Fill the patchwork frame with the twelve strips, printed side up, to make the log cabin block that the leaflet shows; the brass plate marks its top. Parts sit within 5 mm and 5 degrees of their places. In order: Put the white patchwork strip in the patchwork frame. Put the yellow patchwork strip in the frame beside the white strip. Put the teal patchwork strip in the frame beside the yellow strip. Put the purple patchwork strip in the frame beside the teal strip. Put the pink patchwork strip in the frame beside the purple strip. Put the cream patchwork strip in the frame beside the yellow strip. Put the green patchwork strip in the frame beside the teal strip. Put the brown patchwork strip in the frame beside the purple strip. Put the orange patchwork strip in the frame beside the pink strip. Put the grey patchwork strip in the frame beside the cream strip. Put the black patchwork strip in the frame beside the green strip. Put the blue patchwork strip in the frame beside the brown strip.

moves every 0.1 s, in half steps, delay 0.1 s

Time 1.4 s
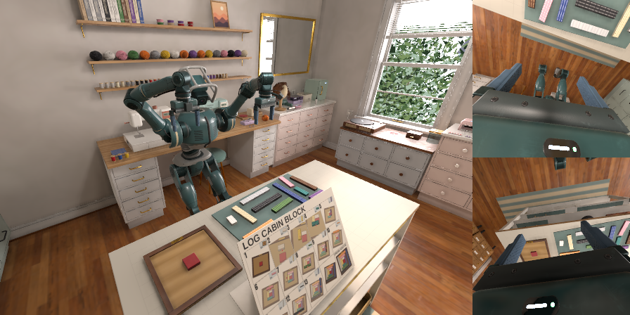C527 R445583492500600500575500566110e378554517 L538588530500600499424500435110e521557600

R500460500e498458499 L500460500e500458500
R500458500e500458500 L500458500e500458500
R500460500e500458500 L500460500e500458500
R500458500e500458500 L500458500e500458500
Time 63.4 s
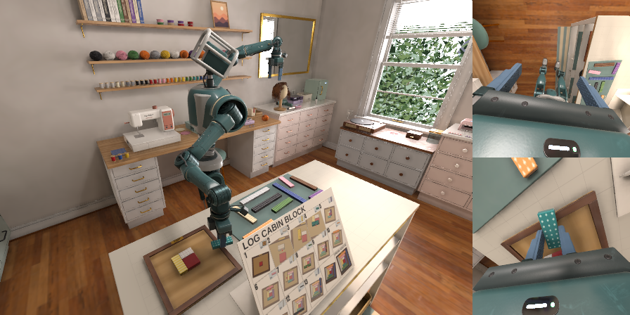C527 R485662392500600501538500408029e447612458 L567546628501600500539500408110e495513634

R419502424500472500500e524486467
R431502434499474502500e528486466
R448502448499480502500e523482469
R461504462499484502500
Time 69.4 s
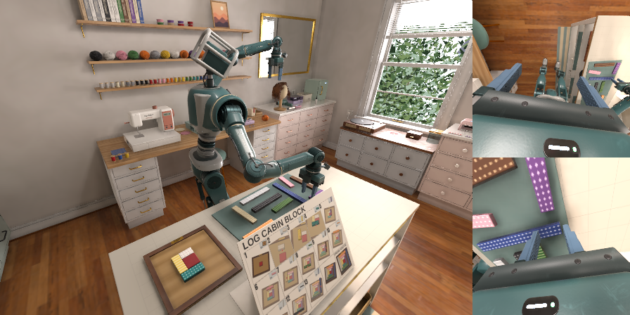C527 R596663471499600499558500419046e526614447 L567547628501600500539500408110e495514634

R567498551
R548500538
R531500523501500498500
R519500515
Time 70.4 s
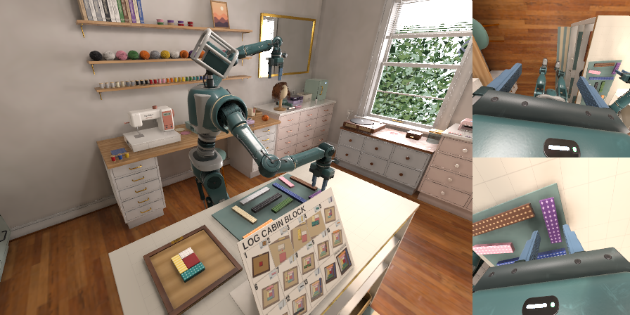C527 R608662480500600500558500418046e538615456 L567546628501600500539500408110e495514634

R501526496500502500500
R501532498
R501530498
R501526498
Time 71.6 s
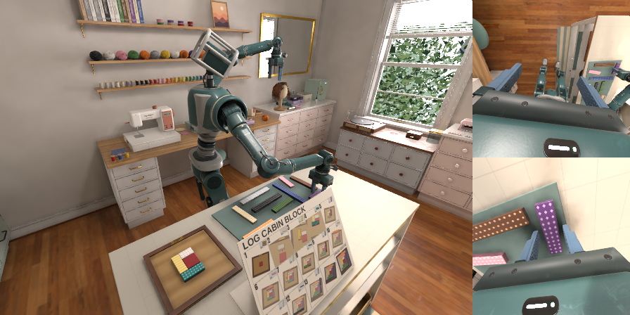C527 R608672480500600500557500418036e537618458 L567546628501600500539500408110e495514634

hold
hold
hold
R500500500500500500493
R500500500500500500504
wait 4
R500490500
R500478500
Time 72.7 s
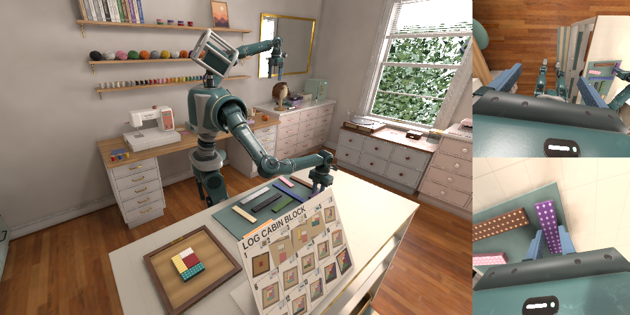C527 R608672480500600500557500418029e537618458 L567546628501600500539500408110e495514634

R497468497500502500500e498494493
R490468491500504500500e491496489
R472472480500510500500
R455478469500514500500
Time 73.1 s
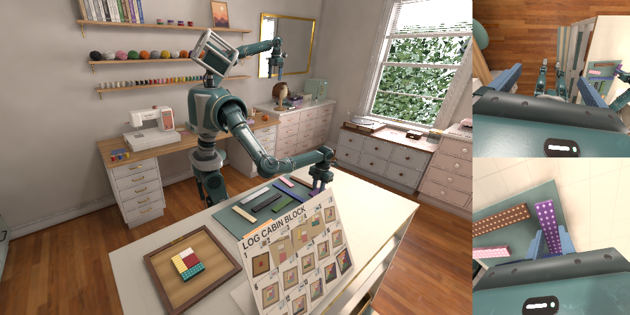C527 R606665478500600500554500416029e535616454 L567547628501600500539500408110e495513634

R430486452502522501500
R413490439502528501500e414488441
R404494434499530502500e401496452
R398500433499532502500e391504466
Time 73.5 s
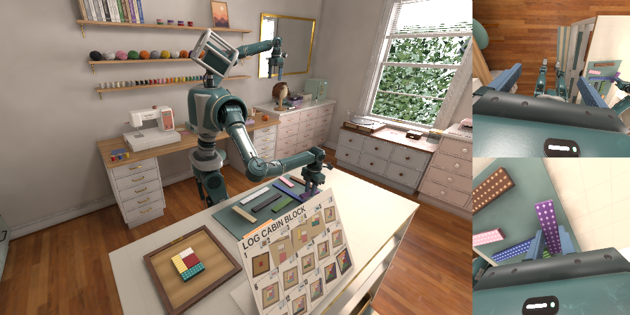C527 R591662468501600500540500408029e523614445 L567546628501600500539500408110e495513634

R395502430499534502500e384512479
R389500422499536502500e377516494
R387500421499536502500e376514506
R386502423498536501500e377508516
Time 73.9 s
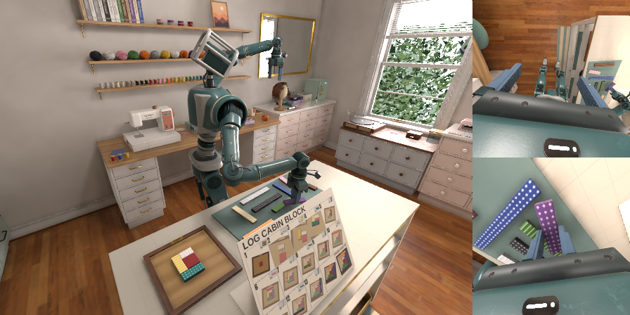C527 R566662451501600501514500401029e491616441 L567546628501600500539500408110e495513634

R384502423498536501500e382504524
R384502423499536502500e388498530
R386502425499536502500e397494534
R386504425499536502500e407490539
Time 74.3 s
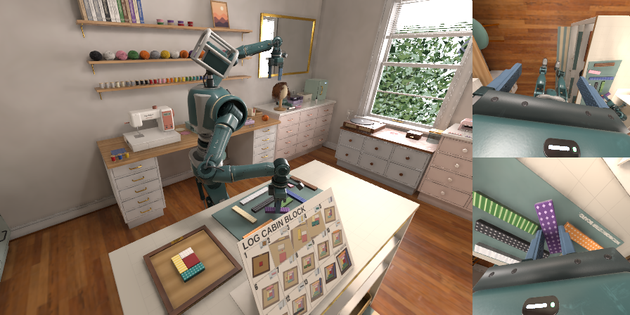C527 R542662435501600500488500401029e467616447 L567546628501600500539500408110e495514634

R386504425499536502500e416488541
R388502426499536502500e427484540
R386502425500536500500e436484538
R388500426500534500500e455502544
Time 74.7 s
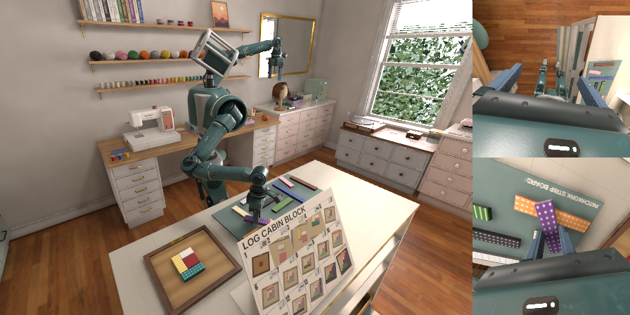C527 R518662419500600500462500408029e451613456 L567547628501600500539500408110e495513634

R388500426499534502500e469508539
R387502428499536502500e474498526
R385502427499536502500e474486514
R389500426499534502500e489498509
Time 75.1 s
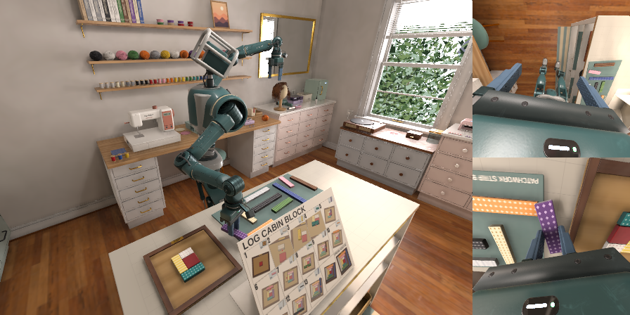C527 R493662404500600500439500421029e445613462 L567547628501600500539500408110e495513634

R400500433499530502500e501504502
R414502443500528500500e501496496
R432504454498522501500e500490492
R451504466498516501500
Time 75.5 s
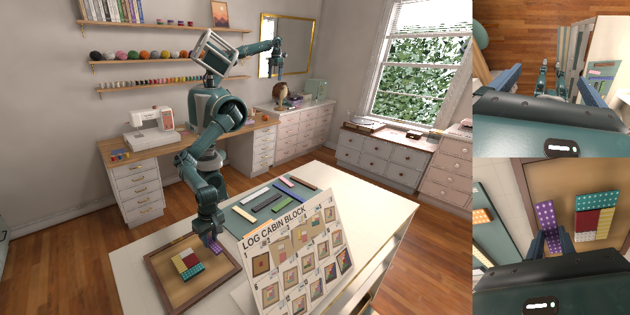C527 R474662391500600500424500435029e445612461 L567546628501600500539500408110e495513634

R469504477499510502500
R481504486500506500500
R489504493
R495504496
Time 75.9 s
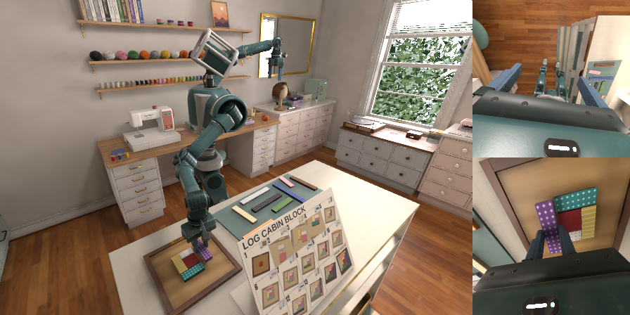C527 R469663388500600500421500439029e445611460 L567547628501600500539500408110e495513634

hold
hold
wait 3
R503508503500502500500
R504516507
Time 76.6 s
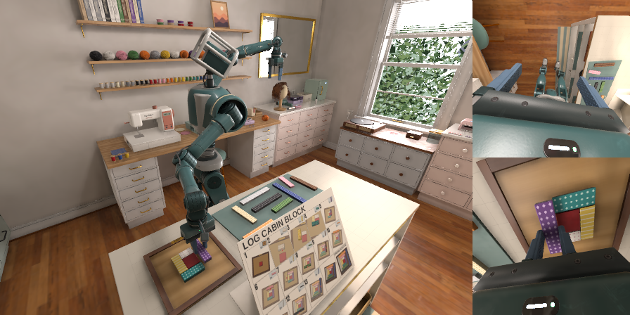C527 R469664388500600500421500439029e445611460 L567546628501600500539500408110e495513634

R502520507
R499518502502500501500
R500516500
R501514498
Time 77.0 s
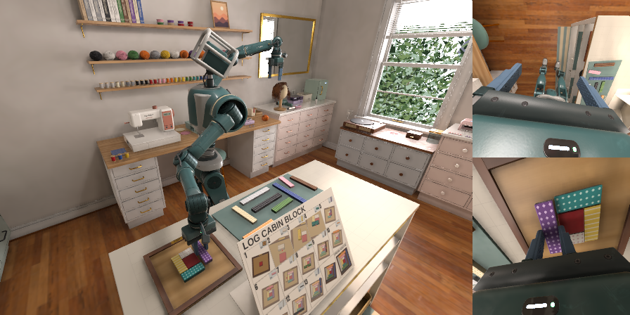C527 R469667389500600500420500440029e445612460 L567546628501600500539500408110e495513634

R498512499
R498508499
R499504498
R499502498
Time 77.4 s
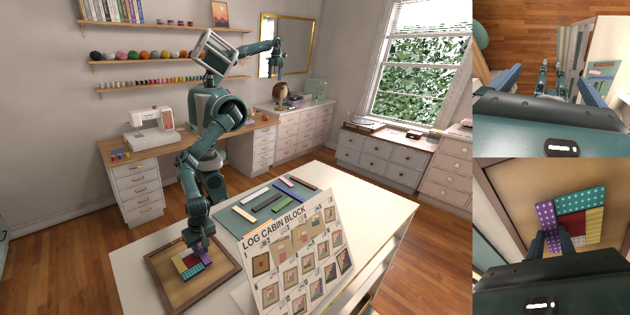C527 R469670388500600501420500439029e446613460 L567546628501600500539500408110e495513634

R498502499
R498504499
hold
R502502501500500500514
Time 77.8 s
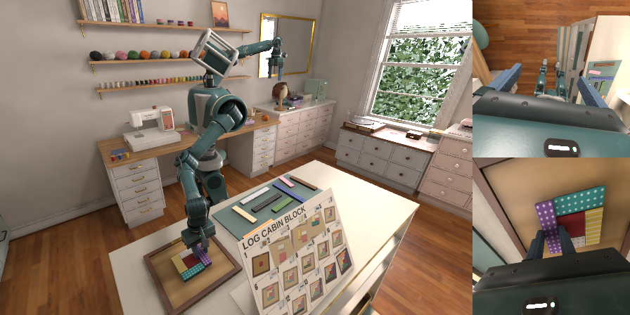C527 R469670388500600501420500439029e446613460 L567546628501600500539500408110e495513634

hold
hold
hold
hold
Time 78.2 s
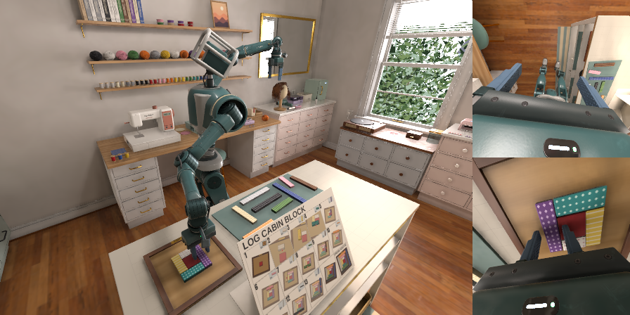C527 R469671388500600501420500439043e446613460 L567546628501600500539500408110e495513634

hold
R500490500
R503482503500500500503
R519476515e495506511
R535474532500502500500
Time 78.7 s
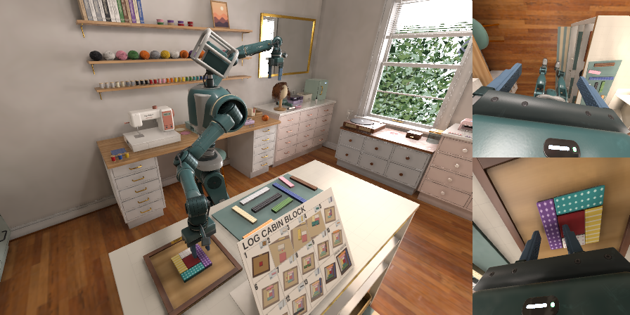C527 R470668389500600501420500439046e446612460 L567546628501600500539500408110e495513634

R556476553
R572480569500504500500
R586488581500504500500e504532532
R592492589500504500500e514538531
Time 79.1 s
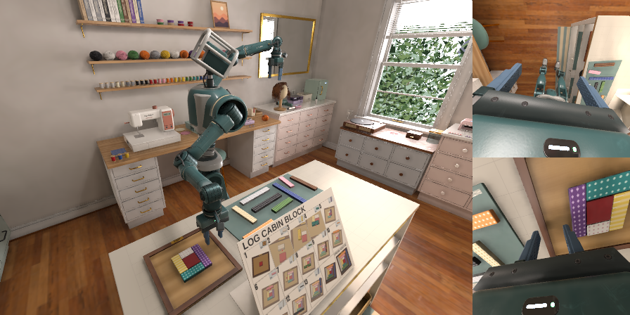C527 R483663401500600500419500441046e444615465 L567546628501600500539500408110e495514634

R595496594500504500500e519538528
R594498596500504500500e519532520
R592502596502504499500e513518506
R592500596502504499500e511504491
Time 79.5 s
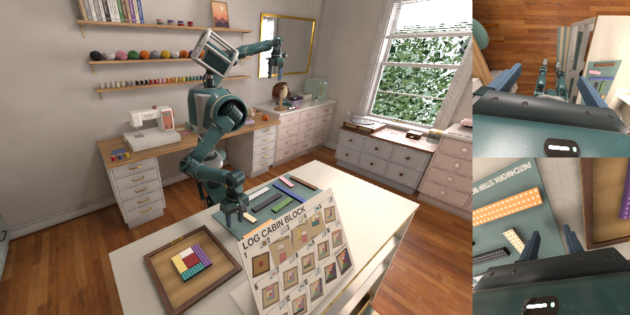C527 R505663423500600499417499444046e448624471 L567547628501600500539500408110e495513634

R590500597502504501500e517504482
R589500599500504500500e524502471
R589500599501504498500e531496456
R587500600501504498500e544492446
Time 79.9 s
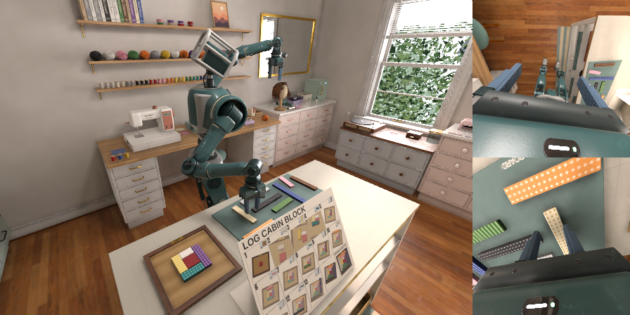C527 R524662444500600499416499446046e453624465 L567546628501600500539500408110e495514634

R587500600502504499500e562494440
R586500602502504499500e580488428
R584500604502504501500e601476418
R582502603500504500500e625466416
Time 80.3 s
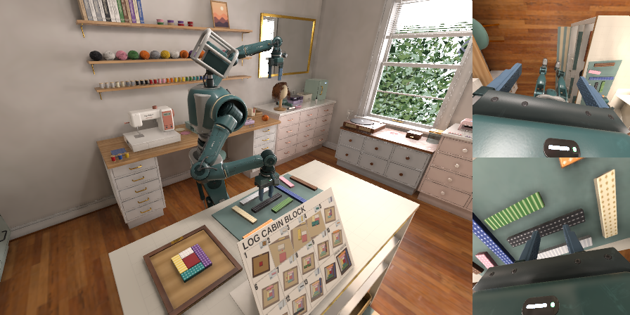C527 R541662466500600500414499449046e469621450 L567547628501600500539500408110e495513634

R583502606501504498500e645468432
R579502606502504501500e654478461
R574500601502504501500e649482485
R569498596502504499500e646474498
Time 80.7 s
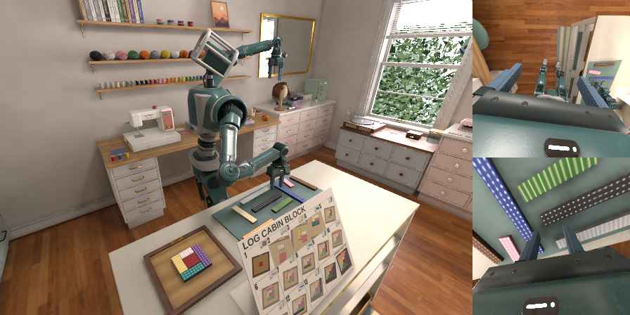C527 R556663486500600499413499451046e493617441 L567546628501600500539500408110e495513634

R563500590e631478515
R559500580502504501500e603508541
R549500569
R537500556e549526547
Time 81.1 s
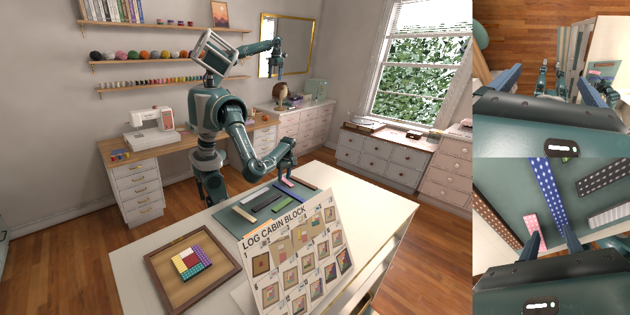C527 R570663505499600500411499454046e523617448 L567547628501600500539500408110e495513634

R525500538e538508529
R516500523e527498514
R509500511e515496506
R505500504e505498504
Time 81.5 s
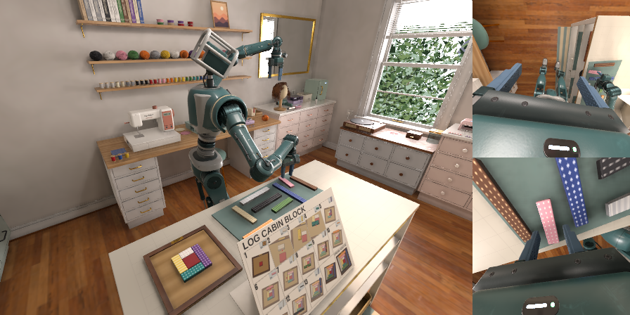C527 R574663511499600500411499454046e529618452 L567546628501600500539500408110e495514634

Re501500502
hold
hold
R500502500
R501512502500502500500
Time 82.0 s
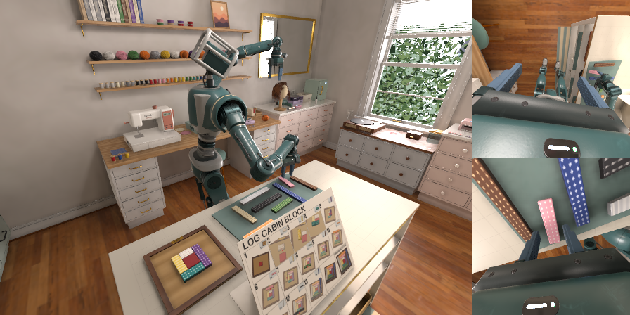C527 R574663511500600500411500454046e529618452 L567546628501600500539500408110e495514634

R501526504
R499532504
R499532502
R499526502
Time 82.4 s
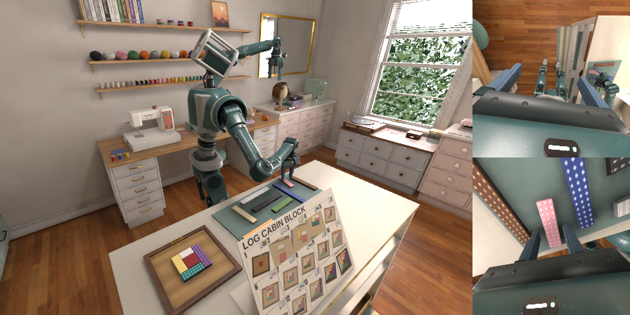C527 R574668512499600500411499455046e529619453 L567547628501600500539500408110e495514634

R500518500
R500514500
R500510500
hold
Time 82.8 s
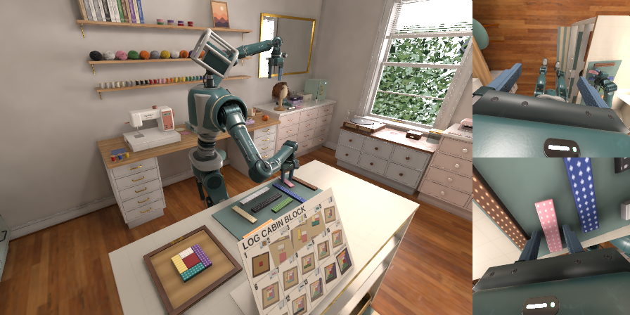C527 R574672512499600500411500455046e528621453 L567546628501600500539500408110e495514634

hold
R500500500500502500477
hold
R500502500
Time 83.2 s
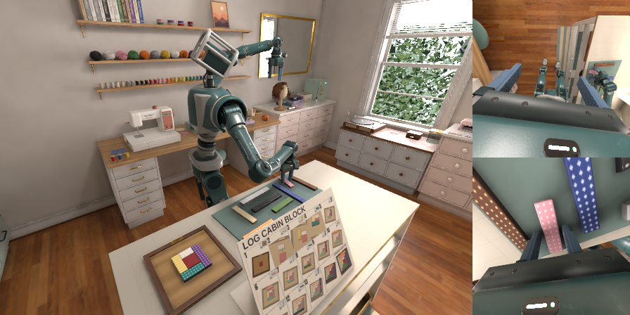C527 R574672512499600500410500456038e528621454 L567546628501600500539500408110e495514634

hold
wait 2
R500500500500500500493
R500490500500500500504
R500478500
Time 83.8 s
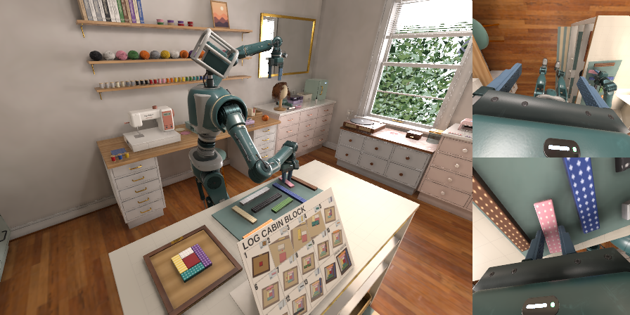C527 R574672512499600500410499456029e528621454 L567547628501600500539500408110e495514634

R501468498
R500464500
R502468501
R502476501
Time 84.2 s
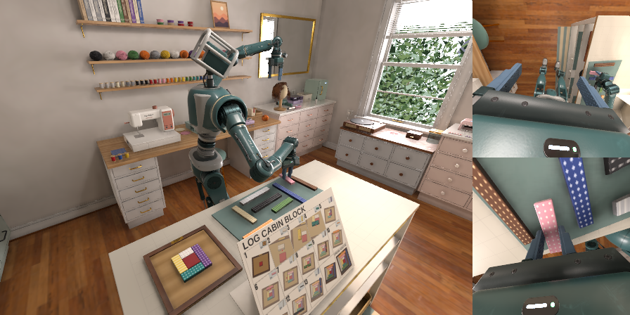C527 R574665512500600500410500456029e529619453 L567546628501600500539500408110e495514634

R501486498
hold
hold
hold
B496500500
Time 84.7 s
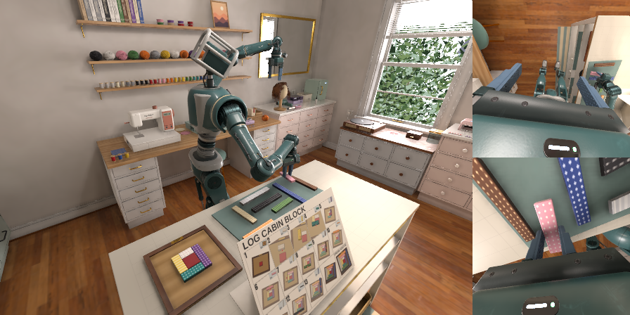C527 R574663512499600500410500456029e530618452 L567546628501600500539500408110e495514634

B484501500
B468501501
B454502501
B447502501
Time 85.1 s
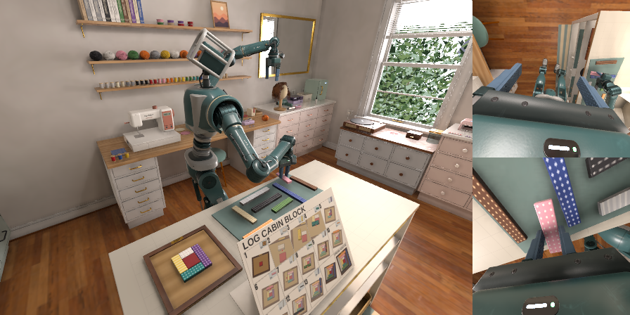C527 R564663508499600500410499456029e519618448 L557547624500600500539500408110e484514629

B446502501
B453502501
B465502501
B482501500
